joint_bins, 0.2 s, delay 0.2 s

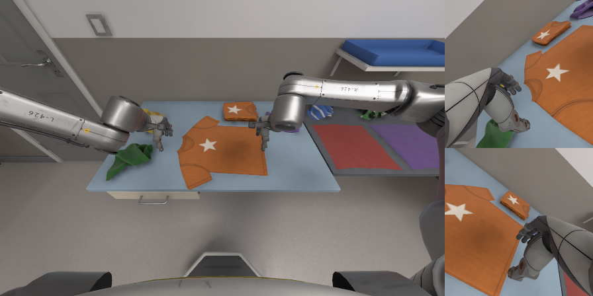R joints 77 62 -71 120 -125 79 -99, 566 -161 908, 0 0 -100, 100 -6 0, 69, tips 12 8 134, 25 93 136, 6 94 135, -11 95 131. L joints -62 147 41 130 37 -41 110, 561 231 911, 0 0 -100, -100 6 0, 69, tips 12 -8 134, 25 -93 135, 6 -94 135, -11 -94 131. Torso joints 645. Base. Head 0 48. Camera 134 -1 1342, 67 0 -75, 0 -100 0

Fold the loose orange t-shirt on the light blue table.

127 128 127 127 128 128 128 170 128 128 128 128 128 128 128 128 128 128 128 128 128 129 128 127 128 129 127 170 128 128 128 128 128 128 128 128 128 128 128 128 128 128 128 128 128 128
